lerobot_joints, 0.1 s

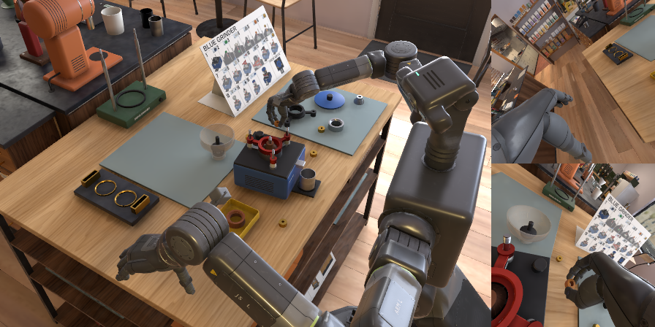R joints 97 63 -100 107 55 -72 76, 519 -340 138, -1 0 -100, 91 -42 -1, 11, tips 16 34 123, 24 61 125, 6 60 125, -10 43 56, -22 42 51. L joints 11 109 18 94 106 -78 9, 398 486 408, 0 0 -100, -100 0 0, 96, tips 15 12 123, 21 -106 124, 4 -106 125, -13 -107 122, -28 -104 102. Torso joints 297. Base. Camera 27 858 1142, 34 -65 -68, -90 -44 -2
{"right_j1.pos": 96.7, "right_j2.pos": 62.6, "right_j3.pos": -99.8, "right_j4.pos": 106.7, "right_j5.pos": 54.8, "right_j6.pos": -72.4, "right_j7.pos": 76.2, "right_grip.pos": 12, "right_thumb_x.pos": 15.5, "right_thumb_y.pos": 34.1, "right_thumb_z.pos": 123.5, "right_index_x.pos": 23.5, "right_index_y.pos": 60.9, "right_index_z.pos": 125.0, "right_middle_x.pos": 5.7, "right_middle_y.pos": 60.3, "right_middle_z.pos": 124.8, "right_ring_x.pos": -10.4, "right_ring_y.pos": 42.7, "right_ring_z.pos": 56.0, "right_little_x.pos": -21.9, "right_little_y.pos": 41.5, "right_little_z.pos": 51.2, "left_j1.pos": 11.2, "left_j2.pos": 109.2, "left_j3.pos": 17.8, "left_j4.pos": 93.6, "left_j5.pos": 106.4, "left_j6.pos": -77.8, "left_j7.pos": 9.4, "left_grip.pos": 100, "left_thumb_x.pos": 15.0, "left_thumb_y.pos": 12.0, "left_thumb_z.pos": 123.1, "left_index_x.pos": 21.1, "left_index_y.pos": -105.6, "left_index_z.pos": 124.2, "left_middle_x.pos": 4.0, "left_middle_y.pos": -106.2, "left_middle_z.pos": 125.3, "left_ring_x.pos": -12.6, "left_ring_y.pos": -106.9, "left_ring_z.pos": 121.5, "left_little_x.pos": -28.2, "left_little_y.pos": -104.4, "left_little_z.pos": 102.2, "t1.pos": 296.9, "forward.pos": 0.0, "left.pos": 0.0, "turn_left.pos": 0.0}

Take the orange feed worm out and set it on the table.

{"right_j1.pos": 92.5, "right_j2.pos": 63.6, "right_j3.pos": -102.6, "right_j4.pos": 101.5, "right_j5.pos": 50.4, "right_j6.pos": -66.6, "right_j7.pos": 78.5, "right_grip.pos": 0, "right_thumb_x.pos": 16.8, "right_thumb_y.pos": 46.9, "right_thumb_z.pos": 119.5, "right_index_x.pos": 22.5, "right_index_y.pos": 54.3, "right_index_z.pos": 122.3, "right_middle_x.pos": 5.8, "right_middle_y.pos": 53.7, "right_middle_z.pos": 121.7, "right_ring_x.pos": -10.2, "right_ring_y.pos": 42.6, "right_ring_z.pos": 56.0, "right_little_x.pos": -21.2, "right_little_y.pos": 40.7, "right_little_z.pos": 52.0, "left_j1.pos": 11.2, "left_j2.pos": 109.4, "left_j3.pos": 18.0, "left_j4.pos": 93.5, "left_j5.pos": 106.6, "left_j6.pos": -77.9, "left_j7.pos": 9.3, "left_grip.pos": 100, "left_thumb_x.pos": 15.0, "left_thumb_y.pos": 12.0, "left_thumb_z.pos": 123.1, "left_index_x.pos": 21.1, "left_index_y.pos": -105.6, "left_index_z.pos": 124.2, "left_middle_x.pos": 4.0, "left_middle_y.pos": -106.2, "left_middle_z.pos": 125.3, "left_ring_x.pos": -12.6, "left_ring_y.pos": -106.9, "left_ring_z.pos": 121.5, "left_little_x.pos": -28.2, "left_little_y.pos": -104.3, "left_little_z.pos": 102.2, "t1.pos": 295.7, "forward.pos": 0.0, "left.pos": 0.0, "turn_left.pos": 0.0}
